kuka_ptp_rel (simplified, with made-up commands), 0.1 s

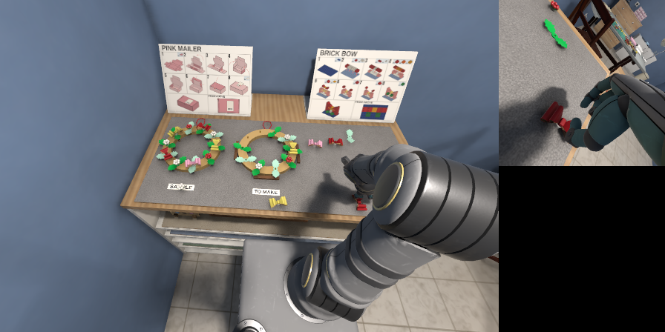R joints 18 4 -4 138 -62 37 115, 326 -208 908, 0 0 -100, 5 -100 0, 10, tips 14 23 91, 15 56 92, 5 36 62. Torso joints 541. Base. Camera 12 163 1503, 58 3 -81, 6 -100 0

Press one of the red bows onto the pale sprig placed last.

PTP_REL {A1 -0.20, A2 2.05, A3 -0.19, A4 0.14, A5 -2.46, A6 -1.05, A7 3.21}
